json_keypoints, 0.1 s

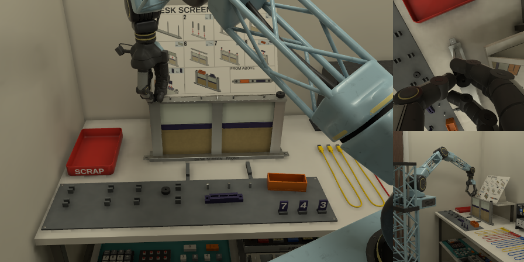R 914 78 241, 5 -5 -100, 66 -75 7, 24, tips 0 -16 175, 30 -5 171, 0 31 179, -30 -9 171. Base. Camera -116 449 761, 76 -39 -52, -46 -89 -1
{"arm": {"points": [908.7, 84.5, 360.4, 900.0, 94.5, 239.2, 928.6, 61.7, 242.3], "thumb": [0.0, -15.7, 174.8], "index": [30.3, -4.7, 171.3], "middle": [0.0, 31.2, 179.4], "ring": [-30.3, -9.0, 170.8]}, "base": [0.0, 0.0, 0.000]}

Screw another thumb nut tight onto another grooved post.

{"arm": {"points": [909.6, 83.9, 366.2, 901.0, 93.8, 245.0, 929.1, 61.2, 248.0], "thumb": [0.0, -15.2, 174.1], "index": [30.3, -2.7, 171.3], "middle": [0.0, 30.8, 178.9], "ring": [-30.3, -7.6, 170.8]}}
